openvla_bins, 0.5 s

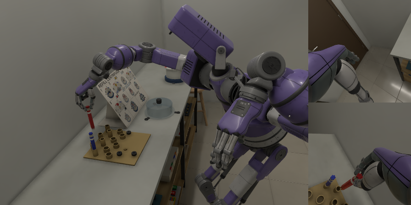R -306 21 1079, 7 89 45, -95 20 -25, 9, tips 15 35 125, 24 59 125, 6 59 126, -10 42 56. L 192 121 597, 7 89 45, 75 -35 56, 96, tips 15 12 123, 21 -106 124, 4 -106 125, -13 -107 122. Base. Camera 731, -7 -89 -45

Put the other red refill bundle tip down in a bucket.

168 61 110 128 128 128 0 129 130 126 128 127 128 127 127 127 128 128 128 128 128 128 128 128 128 255 128 128 128 128 128 128 128 128 128 128 128 128 128 128 128
